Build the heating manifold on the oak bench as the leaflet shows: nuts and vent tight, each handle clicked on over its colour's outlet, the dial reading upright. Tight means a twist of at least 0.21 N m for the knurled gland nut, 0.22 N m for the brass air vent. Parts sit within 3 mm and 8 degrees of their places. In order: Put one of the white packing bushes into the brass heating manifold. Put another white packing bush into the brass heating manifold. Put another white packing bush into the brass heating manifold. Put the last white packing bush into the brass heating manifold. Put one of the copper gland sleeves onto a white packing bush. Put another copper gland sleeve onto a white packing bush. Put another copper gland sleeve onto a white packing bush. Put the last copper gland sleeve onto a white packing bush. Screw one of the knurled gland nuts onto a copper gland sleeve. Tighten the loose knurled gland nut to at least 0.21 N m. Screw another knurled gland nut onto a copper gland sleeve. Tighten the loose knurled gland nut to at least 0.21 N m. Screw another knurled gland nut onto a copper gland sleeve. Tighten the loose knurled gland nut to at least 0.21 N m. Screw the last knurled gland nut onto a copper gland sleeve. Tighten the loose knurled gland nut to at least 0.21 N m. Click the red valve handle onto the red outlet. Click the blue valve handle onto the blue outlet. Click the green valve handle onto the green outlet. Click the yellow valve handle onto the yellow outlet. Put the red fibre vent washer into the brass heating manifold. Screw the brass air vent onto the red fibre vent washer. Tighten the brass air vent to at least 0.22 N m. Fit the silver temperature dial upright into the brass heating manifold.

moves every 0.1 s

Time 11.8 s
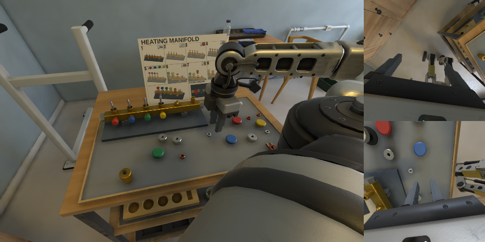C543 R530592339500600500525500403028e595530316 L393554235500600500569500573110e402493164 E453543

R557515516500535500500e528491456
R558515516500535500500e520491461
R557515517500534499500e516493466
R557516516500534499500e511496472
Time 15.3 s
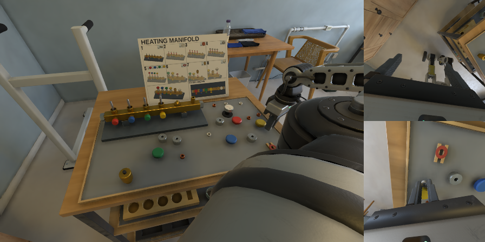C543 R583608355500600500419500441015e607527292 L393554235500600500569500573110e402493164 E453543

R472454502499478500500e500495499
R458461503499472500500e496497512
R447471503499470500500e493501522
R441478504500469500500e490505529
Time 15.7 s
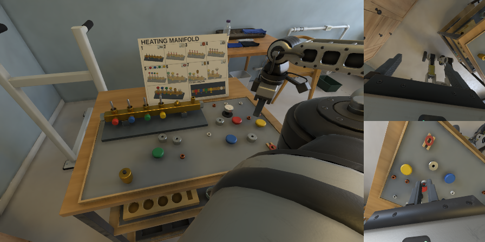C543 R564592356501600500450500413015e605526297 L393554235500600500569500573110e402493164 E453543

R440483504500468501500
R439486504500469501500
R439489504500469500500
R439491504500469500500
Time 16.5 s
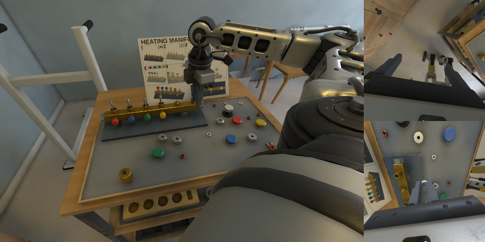C543 R509583360500600499543499410015e579534332 L393554235500600500569500573110e402493164 E453543

R438496504500469500500e448506530
R438497504500469501500e446503524
R438497504500470501500e444503519
R438499504500470501500e442502514
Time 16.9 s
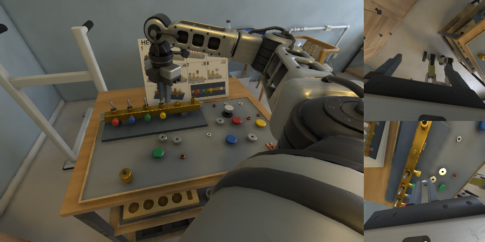C543 R481582362500600499580499439015e554536344 L393554235500600500569500573110e402493164 E453543

R438499504501469501500e439501509
R437499504501469501500e439499503
R438500505501469501500e436497498
R438501505501469501500e437496491
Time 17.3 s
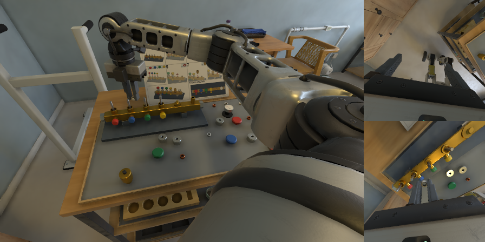C543 R454581363500600499599499483015e526535345 L393554235500600500569500573110e402493164 E453543

R440501505501470501500
R452501504501474501500
R468501503501480500500
R485501503501489500500
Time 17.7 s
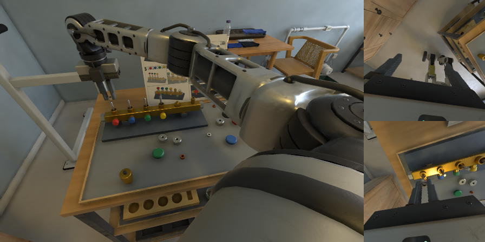C543 R435582364501600500598499519015e503534338 L393554235500600500569500573110e402493164 E453543

R496501501500496501500
hold
hold
R500504500
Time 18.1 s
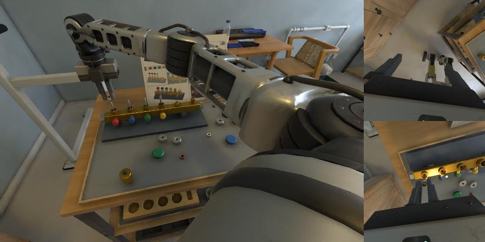C543 R435582364500600499598500521015e502534338 L393554235500600500569500573110e402493164 E453543

R500507500
R500509500
R500510500
R500513500
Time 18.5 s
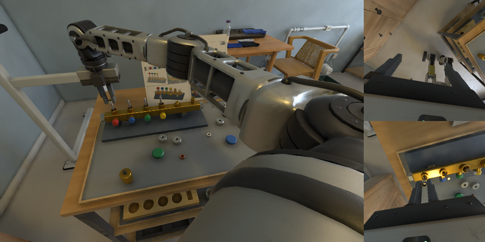C543 R435586364500600499598500520015e502536338 L393554235500600500569500573110e402493164 E453543

R500516500
R500519500
R500517500
R500511500
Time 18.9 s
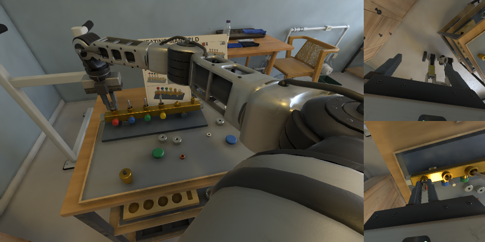C543 R435594364500600499598500520015e502539338 L393554235500600500569500573110e402493164 E453543

R500505500
hold
hold
hold
R500500500500500500513
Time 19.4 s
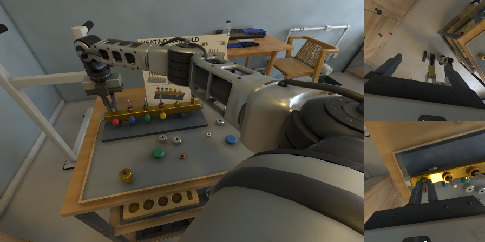C543 R435595364500600499598500520015e502540338 L393554235500600500569500573110e402493164 E453543

hold
hold
hold
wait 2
R502492489
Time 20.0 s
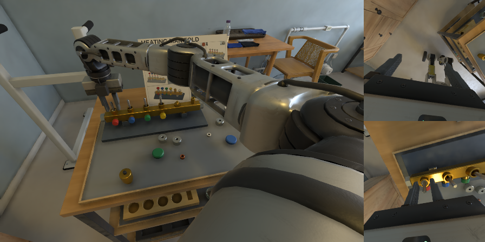C543 R435594364500600499598500520028e502540337 L393554235500600500569500573110e402493164 E453543

R507484478
R522482472
R538488471
R550498478
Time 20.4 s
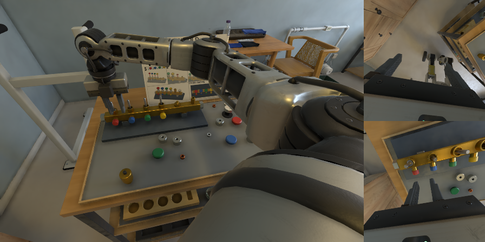C543 R447588352499600500598501521028e516539343 L393554235500600500569500573110e402493164 E453543

R556506487
R558512494
R558515497
R558516498
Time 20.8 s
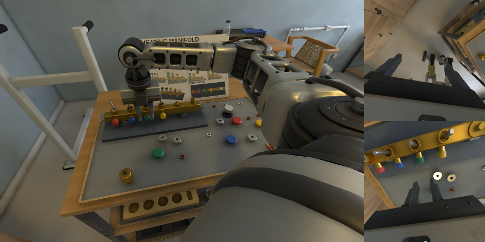C543 R472593349499600500598501520028e541541345 L393554235500600500569500573110e402494164 E453543

R557517500
R557518502
R557518503
R556519503
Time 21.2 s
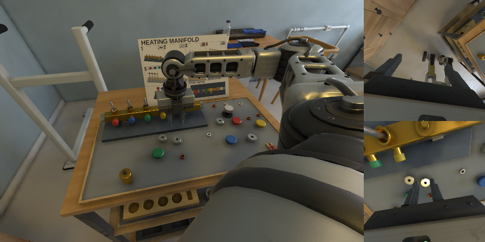C543 R497601350499600500598501520028e566540339 L393554235500600500569500573110e402494164 E453543

R556519503
R555519504
R553519505
R542515504
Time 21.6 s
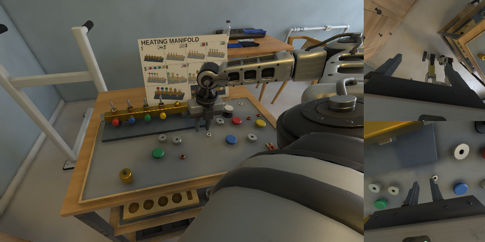C543 R521610352500600499598500520028e584534328 L393554235500600500569500573110e402493164 E453543

R529510503
R514505501
R504502501
hold
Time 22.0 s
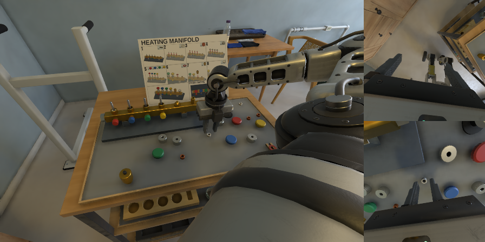C543 R526612352500600499598500520028e588532324 L393554235500600500569500573110e402493164 E453543

R500500500
R500501499
R499506499
R499511498
R499512499
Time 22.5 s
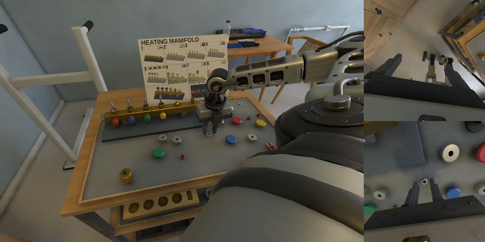C543 R526614352500600499598500520028e587532325 L393554235500600500569500573110e402493164 E453543

R500509500
R500505500
R500503500
R500501500
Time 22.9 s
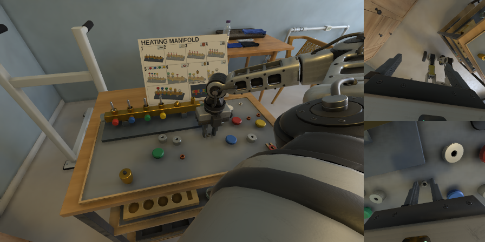C543 R526617352500600499598500520028e587533326 L393554235500600500569500573110e402493164 E453543

hold
R500500500501500500485
hold
hold
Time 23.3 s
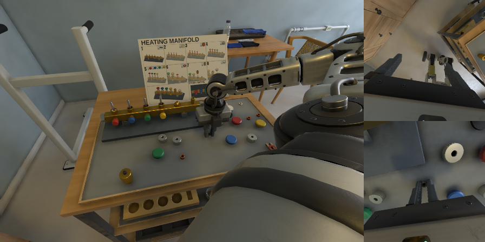C543 R526617352500600500598500520015e587533326 L393554235500600500569500573110e402493164 E453543

hold
hold
R500500500500500500497
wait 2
R495488501
R488474502
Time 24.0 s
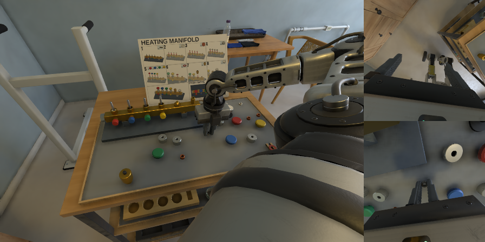C543 R524613352500600500598500520015e587533326 L393554235500600500569500573110e402493164 E453543

R475466505
R462465508
R454467510
R451471510
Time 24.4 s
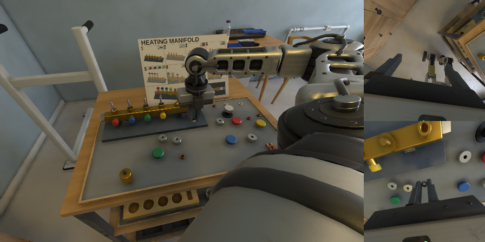C543 R507598356500600500598500520015e578536332 L393554235500600500569500573110e402493164 E453543

R449475510e455506526
R448477511
R447478512500500500500
R447481511
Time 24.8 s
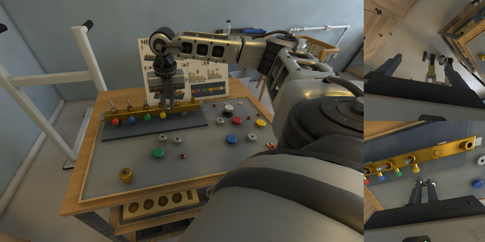C543 R484588360500600499598500520015e557538343 L393554235500600500569500573110e402493164 E453543

R446482511
R445484511
R445487511
R447490511
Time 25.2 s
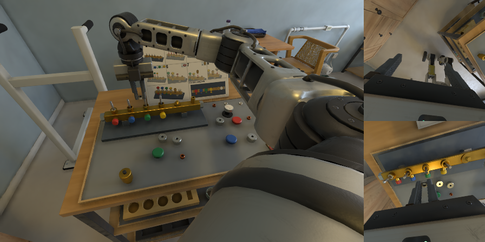C543 R460581365500600499598500520015e532536346 L393554235500600500569500573110e402493164 E453543

R458496509
R473502506
R487504503
hold
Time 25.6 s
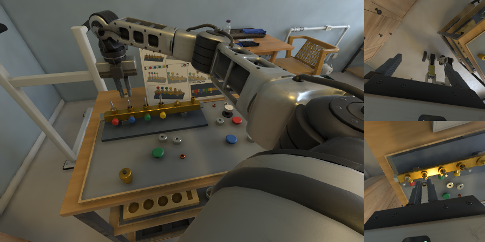C543 R449581367500600499598500520015e517535343 L393554235500600500569500573110e402493164 E453543

R500500501
hold
R500501500
R500504500
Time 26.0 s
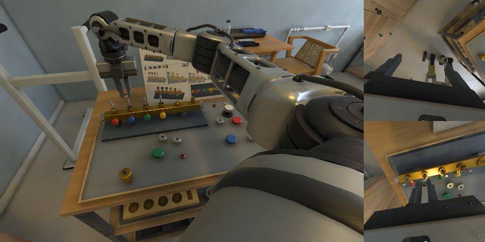C543 R449581367500600500598500520015e517535344 L393554235500600500569500573110e402493164 E453543

R501508501
R501510501
R500510500
R500513500
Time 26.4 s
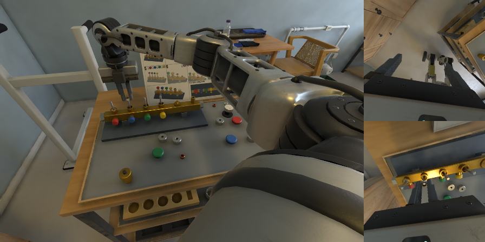C543 R450586368500600500598500520015e517537344 L393554235500600500569500573110e402493164 E453543

R500517500
R500519500
R500517500
R500511500
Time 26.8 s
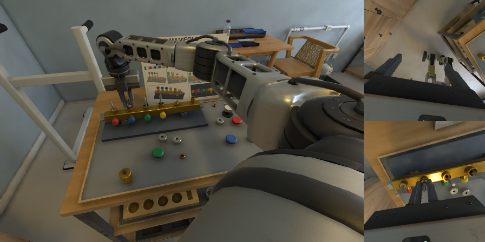C543 R450593367500600500598500520015e518540343 L393554235500600500569500573110e402493164 E453543

R500505500
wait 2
R500500500
hold
R500500500500500500513
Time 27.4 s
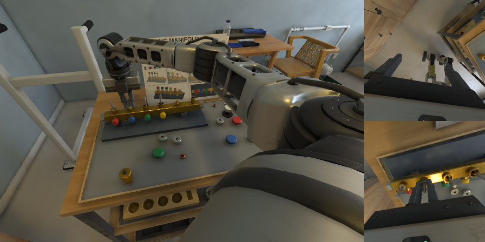C543 R450594367500600500598500520015e518541343 L393554235500600500569500573110e402493164 E453543

hold
hold
hold
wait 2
R498493509500502500500
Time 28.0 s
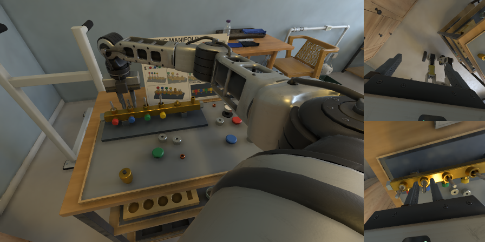C543 R450594368500600500598500520028e518541343 L393554235500600500569500573110e402493164 E453543

R497486519500504500500
R501483525500504500500
R509484527500504500500
R527487528500505500500
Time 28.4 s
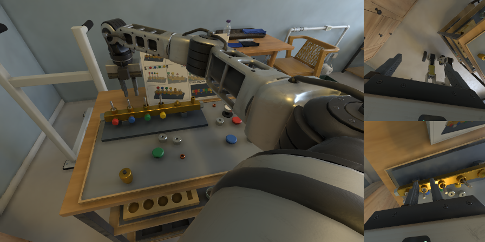C543 R452587379500600499599500513028e514537342 L393554235500600500569500573110e402493164 E453543

R545491527500505500500
R555496523500505500500
R557500519500505500500
R557503516500505500500
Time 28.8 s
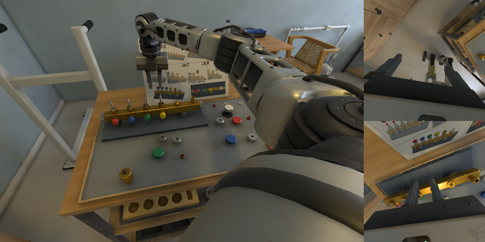C543 R476585389500600500600500505028e531536346 L393554235500600500569500573110e402493164 E453543

R558505514500505500500
R559507513500505500500
R558508512500505500500
R558510511500504499500
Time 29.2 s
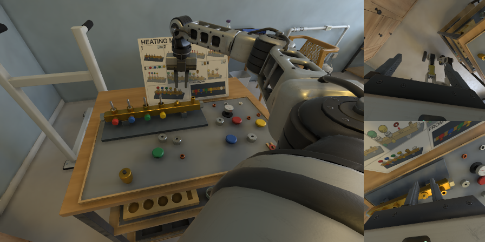C543 R502588394500600500600500498028e551537344 L393554235500600500569500573110e402493164 E453543

R558511510500504499500
R557513509500505500500
R557514509500505500500
R557517509500505500500
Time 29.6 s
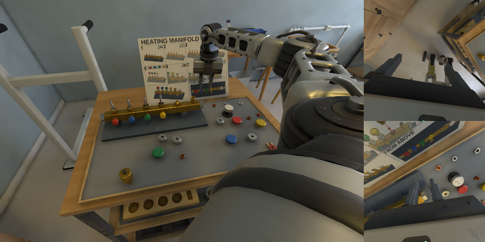C543 R528594398500600500600500491028e566537339 L393554235500600500569500573110e402493164 E453543

R556520508500505500500
R553525507500505500500
R548529506500505500500
R533529504500504499500
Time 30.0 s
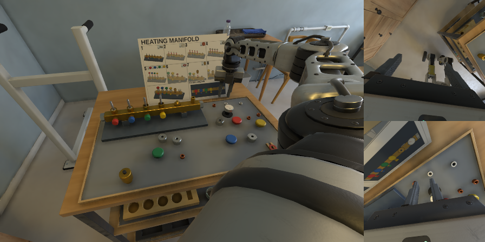C543 R550606401500600500599500483028e574538335 L393554235500600500569500573110e402493164 E453543

R517524502500503499500
R506513501500502500500
R502504500
hold
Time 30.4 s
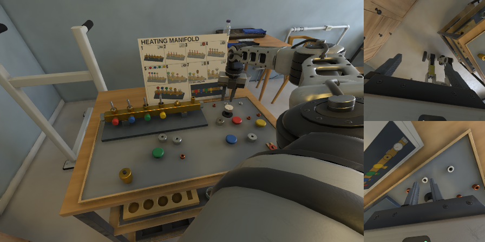C543 R553611402500600500598500481028e574539335 L393554235500600500569500573110e402493164 E453543

hold
R500506500
R500512500
R500513500
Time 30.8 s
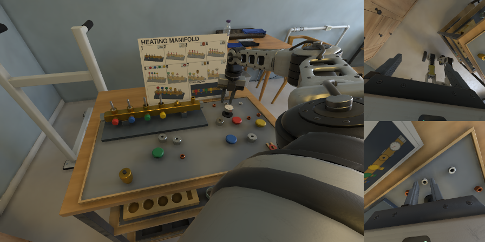C543 R553614402500600500598500481028e573540335 L393554235500600500569500573110e402493164 E453543

R500509500
R500505500
R500502500
R500501500
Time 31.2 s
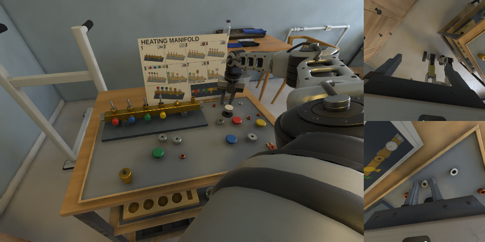C543 R553616402500600500598500481028e573541336 L393554235500600500569500573110e402493164 E453543

R500500500500500500485
R500500500
hold
hold
R500501500500500500497
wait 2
R494488498500498500500
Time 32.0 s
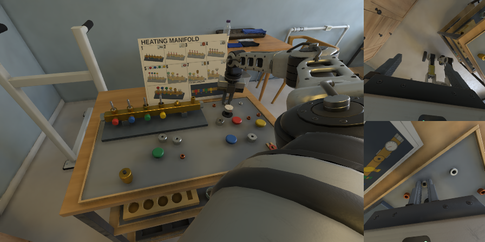C543 R553617402500600500598500481015e573541336 L393554235500600500569500573110e402493164 E453543

R486475495500495500500
R474466491500494500500
R462464487500494500500
R454466484500494500500
